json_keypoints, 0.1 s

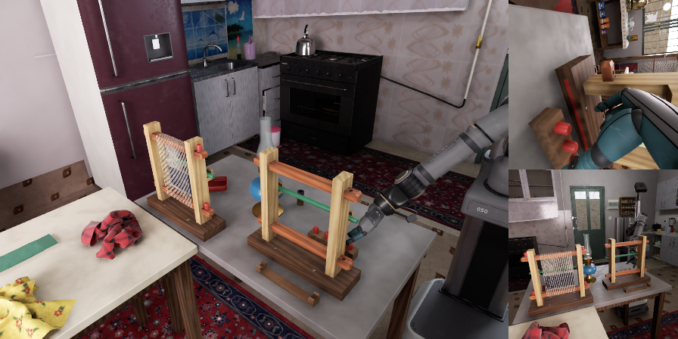R 526 -295 881, 0 -57 -82, 100 0 0, 58, tips 13 -9 103, 13 87 104, 5 36 63. Base. Camera 1281 45 1532, -64 -61 -47, -68 73 -4
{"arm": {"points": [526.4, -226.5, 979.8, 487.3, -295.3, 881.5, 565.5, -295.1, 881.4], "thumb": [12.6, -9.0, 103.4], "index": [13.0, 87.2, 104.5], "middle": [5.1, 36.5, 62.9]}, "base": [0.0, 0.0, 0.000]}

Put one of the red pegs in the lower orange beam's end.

{"arm": {"points": [526.3, -227.3, 974.1, 497.6, -296.1, 875.7, 555.0, -295.9, 875.6], "thumb": [12.6, 7.0, 104.4], "index": [13.0, 75.2, 105.5], "middle": [5.0, 36.0, 63.2]}, "base": [0.0, 0.1, 0.000]}
